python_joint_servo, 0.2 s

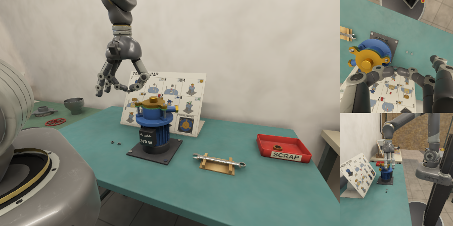R joints 17 6 52 120 -23 66 -108, 410 226 239, 0 1 -100, -61 80 1, 5, tips 0 -17 158, 30 95 176, 0 12 160, -30 95 176. Torso joints 732. Camera 104 -285 371, 66 66 -36, 70 -71 -2
arm.servo_j([0.297, 0.111, 0.907, 2.087, -0.407, 1.157, -1.879])
arm.gripper.move(0.005)
arm.move_thumb(0.000, -0.017, 0.158)
arm.move_index(0.030, 0.095, 0.176)
arm.move_middle(0.000, 0.012, 0.160)
arm.move_ring(-0.030, 0.095, 0.176)
torso.move(0.732)

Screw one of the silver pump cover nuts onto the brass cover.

arm.servo_j([0.381, 0.085, 0.895, 2.078, -0.402, 1.196, -2.268])
arm.gripper.move(0.000)
arm.move_thumb(0.000, -0.010, 0.154)
arm.move_middle(0.000, 0.001, 0.155)
